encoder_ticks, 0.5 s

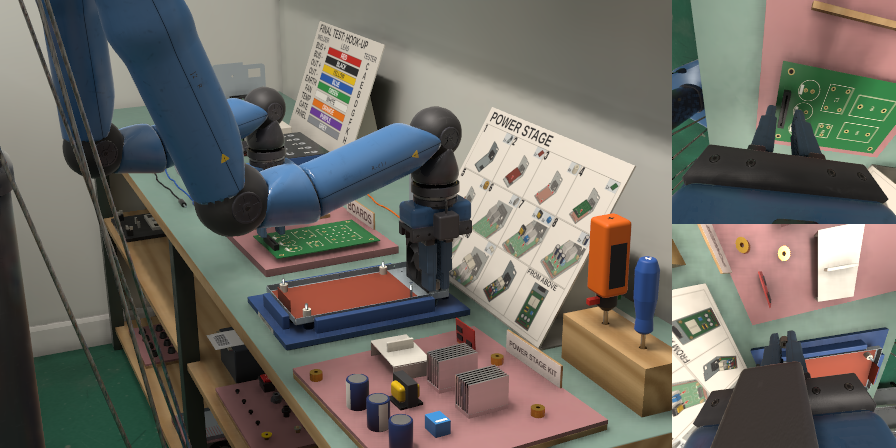R joints -9 13 91 0 -103 99, 510 -151 102, 0 -1 -100, -100 0 0, 11. L joints 14 -5 104 0 -99 -102, 395 293 59, 0 0 -100, 100 3 0, 24. Torso joints 729. Base. Camera -138 -1462 704, 33 88 -33, 93 -36 -3
1948,2195,3079,2043,871,3171,11,2205,1989,3236,2048,921,885,24,729,0,0,2048

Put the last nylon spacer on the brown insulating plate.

1807,2261,2944,2047,940,3312,7,2204,1988,3237,2048,921,886,24,729,0,0,2048
